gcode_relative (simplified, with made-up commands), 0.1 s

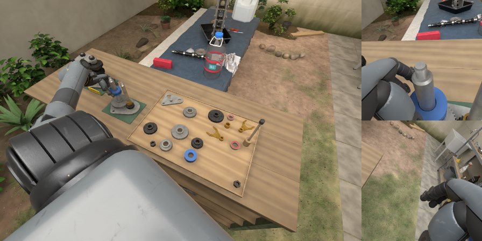R 487 -380 332, 0 0 -100, 100 0 0, 96, tips 17 -13 122, 29 106 123, 6 107 125, -18 107 121. L 322 758 120, 27 -37 -89, -73 -68 6, 34, tips 17 -11 124, 26 -79 125, 6 -45 64, -14 -43 56. Base. Head 43 54. Camera 104 51 720, 43 40 -81, 68 -73 0

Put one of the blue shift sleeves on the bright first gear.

T2 G91 G1 X0.0 Y-0.1 Z-13.2 A0.0 B0.0 C0.0 S19.4
